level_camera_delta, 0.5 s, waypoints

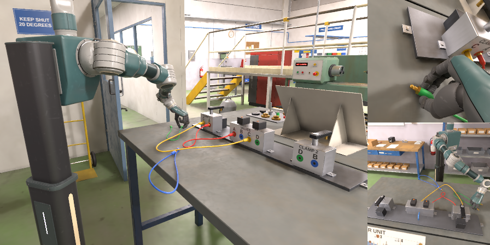R -21 401 1411, -1 100 3, 100 1 -9, 9, tips 15 34 124, 23 58 125, 6 58 125, -10 40 64, -22 39 58. Base. Camera 415, -1 26 97, 100 2 0

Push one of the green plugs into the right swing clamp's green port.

R496483504501500501491t503525490i498487495m499489494r500500496l501501496 B500500501
